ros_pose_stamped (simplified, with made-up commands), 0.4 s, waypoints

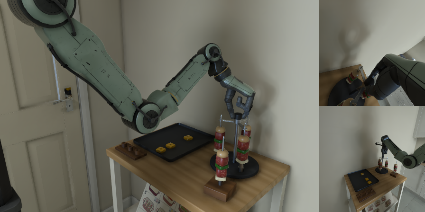R 717 -130 229, 1 0 -100, 57 -82 1, 11, tips 18 33 149, 22 74 150, 9 54 76, -14 52 67. Base. Camera -153 -614 584, 65 69 -32, 73 -69 -1
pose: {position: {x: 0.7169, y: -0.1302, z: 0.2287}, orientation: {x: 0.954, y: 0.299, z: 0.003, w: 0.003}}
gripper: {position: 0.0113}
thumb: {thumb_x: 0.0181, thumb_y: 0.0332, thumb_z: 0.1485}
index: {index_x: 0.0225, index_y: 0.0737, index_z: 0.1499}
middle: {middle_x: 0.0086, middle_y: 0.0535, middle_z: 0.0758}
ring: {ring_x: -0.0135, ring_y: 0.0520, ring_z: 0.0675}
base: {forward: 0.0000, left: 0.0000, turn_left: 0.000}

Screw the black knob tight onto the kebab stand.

pose: {position: {x: 0.7172, y: -0.1301, z: 0.2285}, orientation: {x: 0.956, y: 0.294, z: 0.002, w: 0.002}}
gripper: {position: 0.0149}
thumb: {thumb_x: 0.0182, thumb_y: 0.0296, thumb_z: 0.1488}
index: {index_x: 0.0218, index_y: 0.0771, index_z: 0.1502}
middle: {middle_x: 0.0085, middle_y: 0.0535, middle_z: 0.0761}
